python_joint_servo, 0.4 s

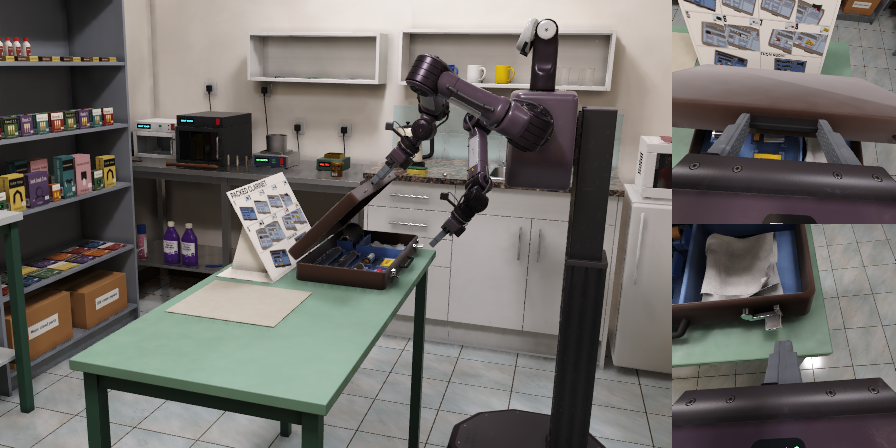R joints 83 48 -148 128 15 -67 -69, 376 -175 43, 64 0 -77, 0 -100 0, 0. L joints 118 16 -111 113 -72 -21 6, 526 20 291, 66 0 -76, 0 -100 0, 80. Torso joints 803. Base. Camera -8 2110 650, 30 -93 -23, -95 -31 2
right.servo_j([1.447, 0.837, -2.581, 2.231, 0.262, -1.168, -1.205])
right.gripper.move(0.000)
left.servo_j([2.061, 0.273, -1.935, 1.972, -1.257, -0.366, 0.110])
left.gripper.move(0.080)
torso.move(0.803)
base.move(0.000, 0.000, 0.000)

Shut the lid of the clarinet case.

right.servo_j([1.441, 0.838, -2.573, 2.227, 0.254, -1.166, -1.203])
left.servo_j([2.002, 0.159, -2.058, 2.102, -1.222, -0.474, 0.350])
left.gripper.move(0.071)
